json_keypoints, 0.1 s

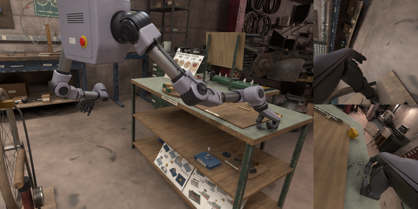R 515 -676 797, 1 -1 -100, 66 -75 2, 10, tips 16 29 108, 22 64 110, 5 44 74, -11 40 66, -27 38 60. L 189 445 667, -52 1 -85, -22 -97 12, 96, tips 15 12 123, 26 -105 124, 5 -106 125, -16 -106 122, -40 -102 103. Base. Camera -548 -803 1232, 74 58 -33, 63 -77 4
{"right": {"points": [513.5, -674.5, 917.4, 505.5, -665.2, 797.1, 525.1, -687.3, 797.8], "thumb": [15.8, 29.3, 107.9], "index": [22.4, 64.0, 109.6], "middle": [5.0, 43.5, 74.3], "ring": [-11.3, 40.2, 66.4], "little": [-27.0, 37.6, 59.6]}, "left": {"points": [251.5, 443.9, 769.5, 175.8, 389.0, 674.5, 201.3, 501.2, 660.2], "thumb": [15.0, 12.0, 123.1], "index": [25.9, -105.4, 124.4], "middle": [5.0, -106.2, 125.3], "ring": [-16.1, -106.4, 121.7], "little": [-39.7, -102.0, 103.2]}, "base": [0.0, 0.0, 0.000]}

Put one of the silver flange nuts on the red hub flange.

{"right": {"points": [513.2, -674.2, 916.5, 507.6, -667.8, 796.3, 522.0, -684.0, 796.7], "thumb": [15.8, 35.2, 108.9], "index": [22.4, 59.1, 109.7], "middle": [5.0, 43.7, 74.9], "ring": [-11.3, 39.4, 66.4], "little": [-27.0, 37.6, 59.0]}, "left": {"points": [251.3, 444.2, 769.7, 175.6, 389.3, 674.6, 201.2, 501.6, 660.3]}, "base": [0.1, 0.1, 0.000]}
